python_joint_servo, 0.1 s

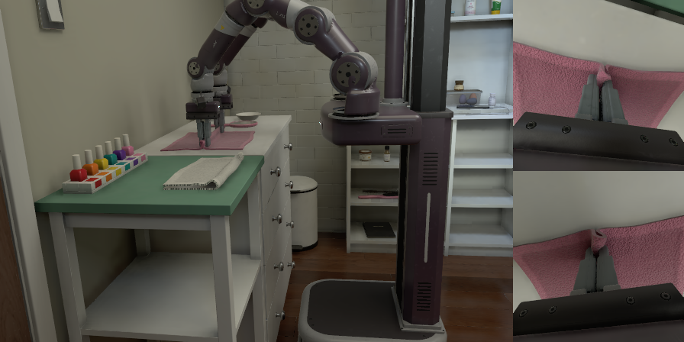R joints -2 41 6 91 -1 41 -90, 514 -174 820, 1 -1 -100, -100 -5 -1, 6. L joints -16 40 9 87 0 42 -71, 504 60 820, 2 0 -100, 100 5 2, 8. Torso joints 597. Base. Camera 107 1421 1086, 17 -95 -25, -99 -16 -4
right.servo_j([-0.037, 0.710, 0.113, 1.588, -0.011, 0.717, -1.578])
right.gripper.move(0.006)
left.servo_j([-0.283, 0.702, 0.163, 1.520, 0.000, 0.738, -1.236])
left.gripper.move(0.008)
torso.move(0.597)
base.move(0.000, 0.000, 0.000)

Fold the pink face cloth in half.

right.servo_j([-0.037, 0.620, 0.097, 1.627, -0.012, 0.721, -1.577])
right.gripper.move(0.000)
left.servo_j([-0.290, 0.612, 0.151, 1.562, -0.028, 0.739, -1.209])
left.gripper.move(0.005)
